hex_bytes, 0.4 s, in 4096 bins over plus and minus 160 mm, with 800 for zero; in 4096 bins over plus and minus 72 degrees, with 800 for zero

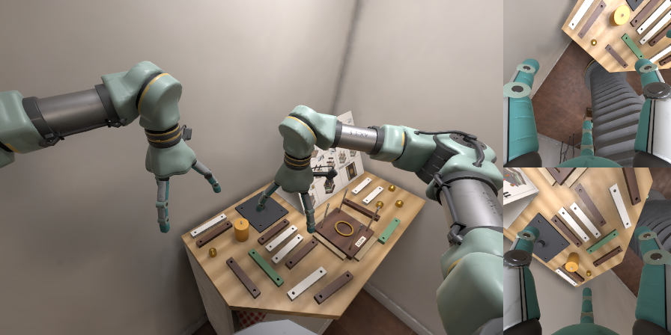R 104 453 407, 0 100 0, -48 0 -88, 142, tips 0 -82 147, 71 41 147, -71 41 147. L -160 360 354, 0 100 0, 93 0 36, 142, tips 0 82 147, 71 -41 147, -71 -41 147. Base. Camera 665, 0 61 79, 100 0 0

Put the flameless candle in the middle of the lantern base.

7FB7FE801800800800000800800800800800800800800800805801801800800800000800800800800800800800800800A717917FD
